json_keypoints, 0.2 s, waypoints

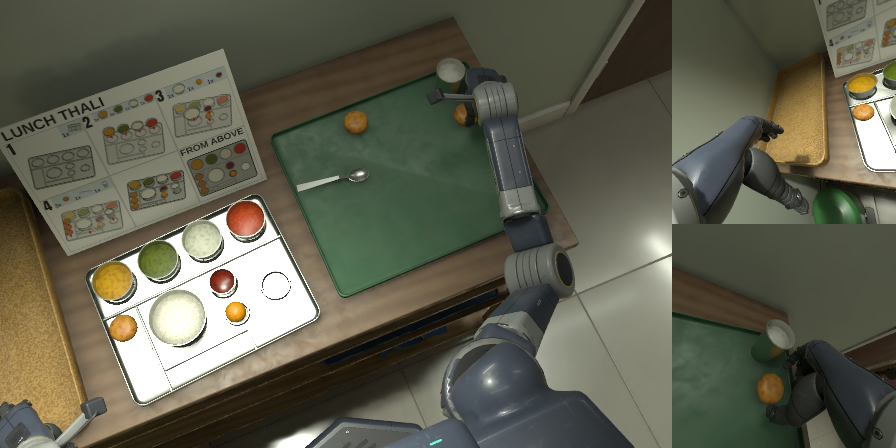R 511 -660 57, 0 0 -100, 70 -72 0, 40, tips 15 9 124, 15 85 125, 6 43 74, -10 40 66, -21 39 60. L 469 308 200, 0 0 -100, -97 -24 0, 96, tips 15 12 123, 21 -106 124, 4 -106 125, -13 -107 122, -28 -104 102. Base. Camera 121 19 1369, 26 -22 -94, -64 -77 0
{"right": {"points": [511.3, -659.3, 177.0, 490.5, -637.9, 56.9, 532.5, -681.3, 57.1], "thumb": [14.7, 8.6, 124.1], "index": [14.8, 84.6, 125.3], "middle": [6.3, 43.3, 73.9], "ring": [-10.0, 40.0, 66.0], "little": [-21.2, 39.3, 59.8]}, "left": {"points": [469.3, 308.0, 319.8, 413.1, 294.4, 199.7, 525.8, 322.0, 199.9], "thumb": [15.1, 12.0, 123.1], "index": [21.1, -105.7, 124.2], "middle": [4.0, -106.2, 125.3], "ring": [-12.5, -106.9, 121.5], "little": [-28.1, -104.4, 102.2]}, "base": [0.0, 0.0, 0.000]}

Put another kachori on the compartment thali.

{"right": {"points": [511.5, -659.3, 170.0, 490.9, -638.0, 50.0, 532.5, -681.0, 50.1], "thumb": [14.7, 8.7, 124.2], "index": [14.8, 84.7, 125.3], "middle": [6.3, 43.3, 73.6], "ring": [-10.1, 40.0, 65.2], "little": [-20.7, 39.0, 59.5]}, "left": {"points": [469.4, 308.0, 319.8, 413.1, 294.4, 199.7, 525.8, 321.9, 199.8]}, "base": [-0.2, -0.1, 0.000]}
